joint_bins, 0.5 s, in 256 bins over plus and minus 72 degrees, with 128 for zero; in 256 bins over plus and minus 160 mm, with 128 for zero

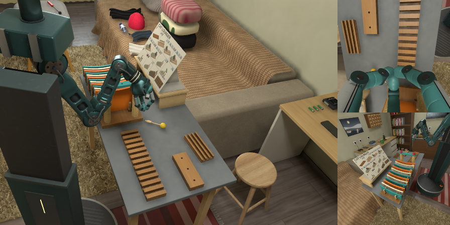R joints 48 17 137 -35 -106 -162, 264 -326 1117, -1 -22 -98, 0 98 -22, 0, tips 0 -8 152, 7 4 152, -7 4 152. Torso joints 784. Base. Camera -763 -452 2014, 75 1 -66, 11 -99 11

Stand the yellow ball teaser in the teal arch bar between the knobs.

129 128 128 129 128 128 0 128 128 128 128 128 128 128 128 128 92 128 128 128
